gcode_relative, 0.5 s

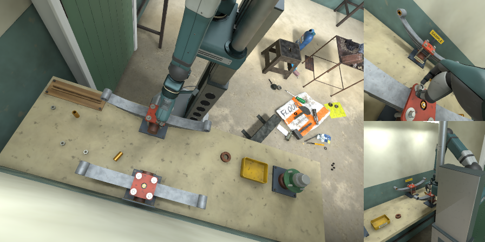R 118 444 149, 1 -1 -100, 15 99 -1, 8, tips 15 30 124, 16 62 125, 7 45 64. Base. Camera 112 741 866, -9 -41 -91, -95 -24 21

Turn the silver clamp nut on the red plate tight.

G91 G1 X15.7 Y6.7 Z-4.0 A0.3 B0.2 C-2.4 S9.1
M100 (index) 0.0 1.0 0.0
M100 (middle) 0.0 0.0 2.3
